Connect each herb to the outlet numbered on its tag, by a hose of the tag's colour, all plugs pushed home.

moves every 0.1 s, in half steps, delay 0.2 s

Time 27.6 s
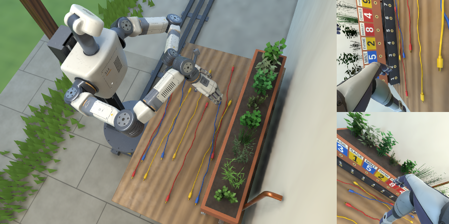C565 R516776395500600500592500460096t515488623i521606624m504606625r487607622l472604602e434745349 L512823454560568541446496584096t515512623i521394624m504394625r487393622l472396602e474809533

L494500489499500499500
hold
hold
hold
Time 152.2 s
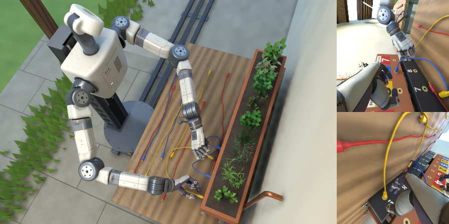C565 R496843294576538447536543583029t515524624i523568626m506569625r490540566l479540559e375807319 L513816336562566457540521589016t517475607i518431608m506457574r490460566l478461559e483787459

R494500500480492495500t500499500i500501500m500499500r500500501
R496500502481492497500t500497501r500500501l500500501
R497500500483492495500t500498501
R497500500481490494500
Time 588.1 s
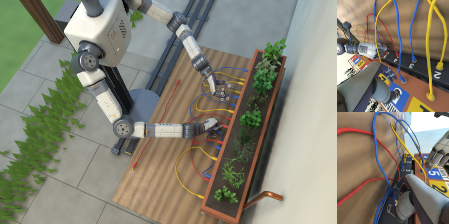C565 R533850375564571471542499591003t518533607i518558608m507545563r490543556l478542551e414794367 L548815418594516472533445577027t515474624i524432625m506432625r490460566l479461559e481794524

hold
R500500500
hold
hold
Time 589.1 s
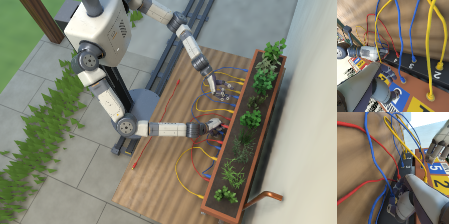C565 R535849374560574469546500589003t518533607i518558608m507545563r490543556l478542551e418792368 L548816418594516471533445577027t515474624i524432625m506432625r490460566l479461559e481794524

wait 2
R501498499
hold
Rt500507497i501493496
Rt501508496i502492496
Rt501509496i502491495
Rt501511495i502490494
Rt501512494i502489493
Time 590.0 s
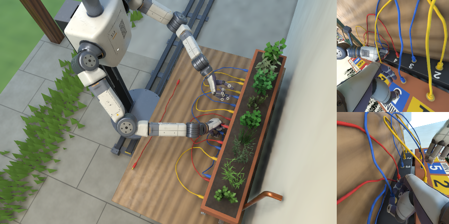C565 R535849374560574469546500589003t518533607i518558608m507545563r490543556l478542551e419792368 L548816418594516471533445577027t515474624i524432625m506432625r490460566l479461559e481794524

Rt501513493i502488493
hold
hold
hold
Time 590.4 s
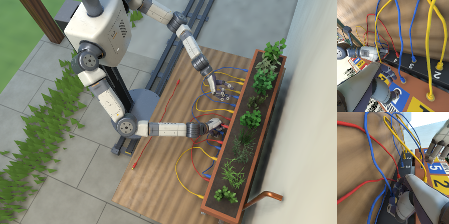C565 R535849374560574469546500589003t517534607i519558608m507545563r490543556l478542551e419792368 L548816418594516471533445577027t515474624i524432625m506432625r490460566l479461559e481794524

R501498501
hold
R500498503
R500500503
Rt501509495i502491495
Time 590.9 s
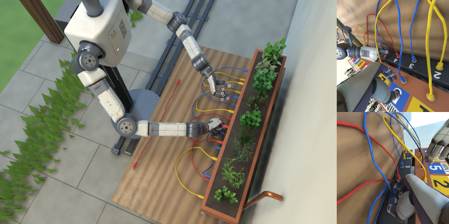C565 R535849374560574469546500589003t517534607i518558609m507545563r490543556l478542551e419792368 L548816418594516471533445577027t515474624i524432625m506432625r490460566l479461559e481794524

Rt500506497i501493497
Rt501506497
hold
Rt501507497
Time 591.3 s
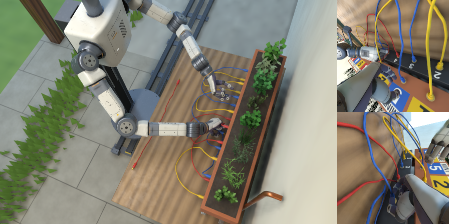C565 R535849374560574469546500589003t517533607i518558609m507545563r490543556l478542551e419792368 L548815418594516471533445577027t515474624i524432625m506432625r490460566l479461559e481794524

R501500501500500500500
R500502500498498496500
R500504500497494492500
R497504500495492490500
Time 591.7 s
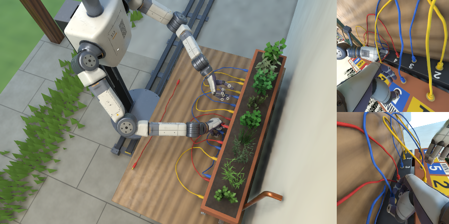C565 R535849375560574469546500589003t518533607i518557609m507545563r490543556l478542551e419792368 L548815418594516471533445577027t515474624i524432625m506432625r490460566l479461559e481794524

R499504501495490490500
R499504501495492490500
R499506501495494490500
R497504500497496495500
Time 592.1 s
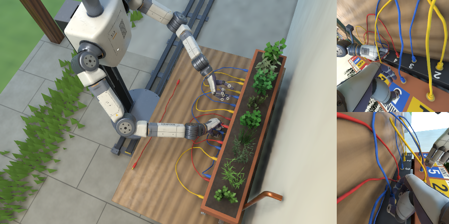C565 R535850375568568471540500592003t518533607i518557609m507545563r490543556l478542551e417795369 L548816418594516471533445577027t515474624i524432625m506432625r490460566l479461559e481794524

hold
hold
hold
hold
hold
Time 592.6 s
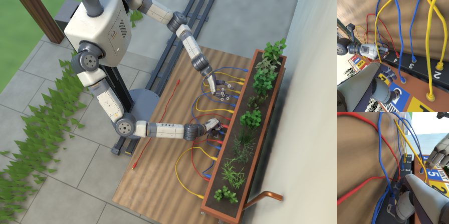C565 R535850375570565471538500592003t518533607i518557609m507545563r490543556l478542551e416796369 L548816418594516471533445577027t515474624i524432625m506432625r490460566l479461559e481794524

R500502500
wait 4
R503498500
R504498498
R507498498
R505500497
R507500495
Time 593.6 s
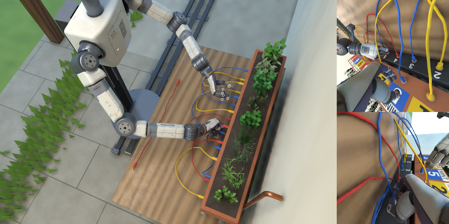C565 R535850375570566471538500593003t518533607i518557609m507545563r490543556l478542551e417795370 L548816418594516471533445577027t515474624i524432625m506432625r490460566l479461559e481794524

R507498495
R508498497i501493496
Rt501509496i502492495
Rt501510495i502491494
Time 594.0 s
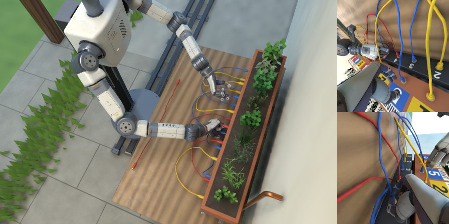C565 R536850374570566472538500593003t518533607i518557609m507545563r490543556l478542551e417795370 L548815418594516471533445577027t515474624i524432625m506432625r490460566l479461559e481794524

Rt500511494i502490494
Rt500513494i502489494
Rt501514493i503488493
Rt501517491i503485491l500500501
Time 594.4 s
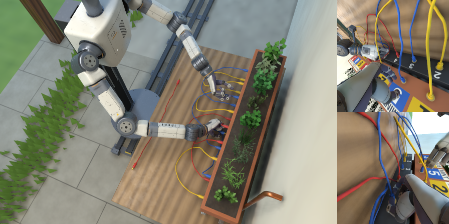C565 R537850374570566471538500593003t518533607i518557608m507545563r490543556l478542551e418795370 L548815418594516471533445577027t515474624i524432625m506432625r490460566l479461559e481794524

Rt503524484i502478483m500500501r500500501
Rt504529480i499476481
Rt505529479i504474478
Rt504530478r500500499
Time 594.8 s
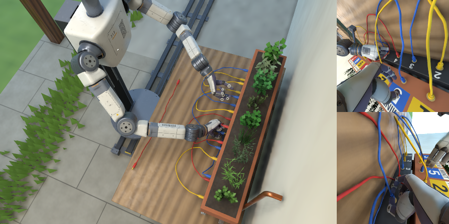C565 R536850374570566471538500593003t517533607i520557608m507545563r490543556l478542551e418795370 L548815418594516471533445577027t515474624i524432625m506432625r490460566l479461559e481794524

R508498497t504530477m500500499
R511498494
R514496494
R515496492
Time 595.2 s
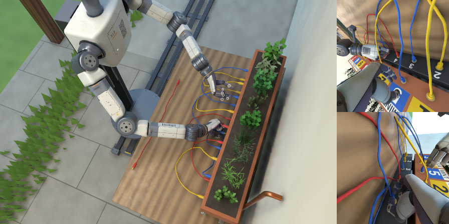C565 R537850374570566472538500593003t518534608i519557609m507545563r490543556l478542551e418795371 L548815418594516471533445577027t515474624i524432625m506432625r490460566l479461559e481794524

R515496492
hold
hold
R505500497
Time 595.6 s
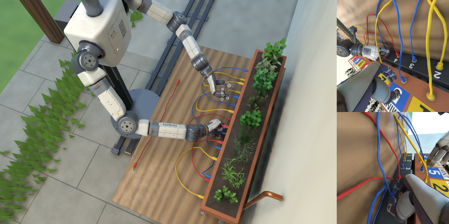C565 R537850374570566472538500593002t518534607i519557609m507545563r490543556l478542551e419795371 L548815418594516471533445577027t515474624i524432625m506432625r490460566l479461559e481794524

R500500500
R496500502
R492500506i506473477l500500499
R492502506t504527480i506475480r500501499
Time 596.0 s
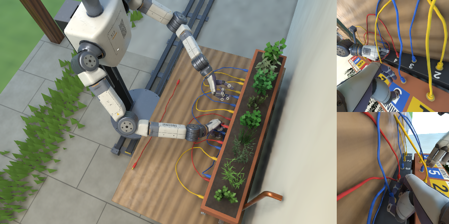C565 R537850374570565471538500593002t518534608i519557609m507545563r490543556l478542551e419795371 L548816418594516471533445577027t515474624i524432625m506432625r490460566l479461559e481794524

Rt504526481i506476481
Rt504528478i506473478
Rt505531476i507472476
Rt505531475
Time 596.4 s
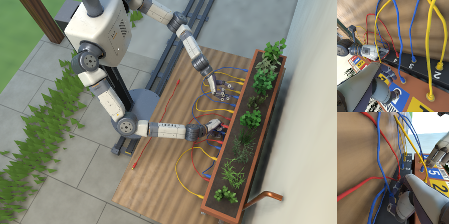C565 R537850374570565471538500592002t517535608i518557609m507545563r490543555l478542550e418795370 L548816418594516472533445577027t515474624i524432625m506432625r490460566l479461559e481794524

R499500501i507471475
R504500501
R506500500
Rt505529478i507472477
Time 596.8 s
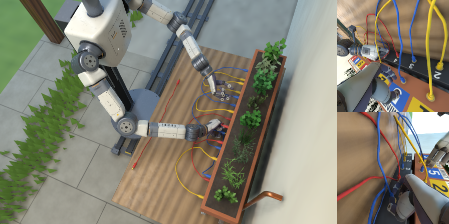C565 R537850374570566471538500592001t517535608i518558610m507545563r490543555l478542550e418795371 L548815418594516471533445577027t515474624i524432625m506432625r490460566l479461559e481794524

Rt503522485i505479484m500499502r500499502l501500501
R503500500t500505494i501496494m500498507r500498506l501499503
Rt500492498i499509498m500499507r500496507l501498506
Rt500490499i499512498m500500506r500499505
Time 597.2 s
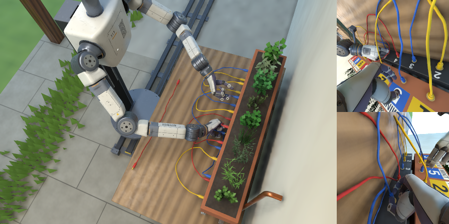C565 R537850374570566471538500592001t518535608i518558609m507544565r490542558l478541552e418795371 L548815418594516471533445577027t515474624i524432625m506432625r490460566l479461559e481794524

Rt500488501i499513500m500501504r500500502l500499504
R496498502t500495500i499509500m499500505r500500502l500500503
R485488502r500500502l500500504
R469476505t500501500r500500502l501500504e463488464
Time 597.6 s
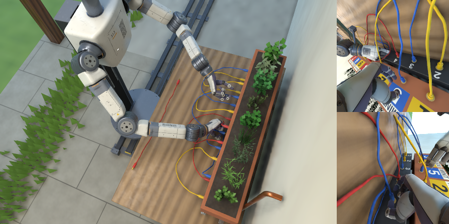C565 R537849374570565472538500593019t517524607i517571607m506544572r490541563l478540557e418795371 L548815418594516471533445577027t515474624i524432625m506432625r490460566l479461559e481794524

R461468505i500499500r500500502e455484457
R462470506i500496500l501500500e460486464
R476482506
hold
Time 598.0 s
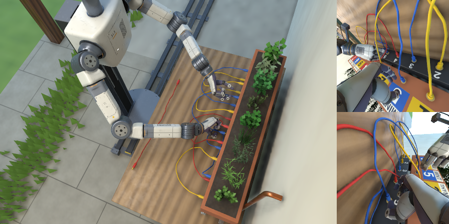C565 R530844375570565471538500592018t517525607i517571607m506544575r490540566l479539561e410793363 L548815418594516471533445577027t515474624i524432625m506432625r490460566l479461559e481794524

hold
hold
hold
hold
